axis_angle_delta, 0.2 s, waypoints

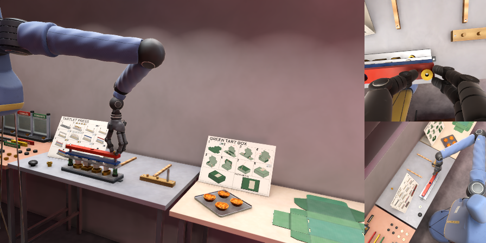R 435 -518 979, 0 0 -100, -30 -95 0, 30, tips 0 -27 177, 15 26 178, -15 26 178. Base. Camera -900 -1172 1419, 96 20 -17, 22 -97 7

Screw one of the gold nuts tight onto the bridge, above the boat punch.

position: -0.4 -0.1 0.0; rotation: 0.00 0.00 1.00 34.3; gripper: 3.1; thumb: 0.0 0.0 0.0; index: 0.0 0.0 0.0; middle: 0.0 0.0 0.0
base: 0.0 0.0 0.0
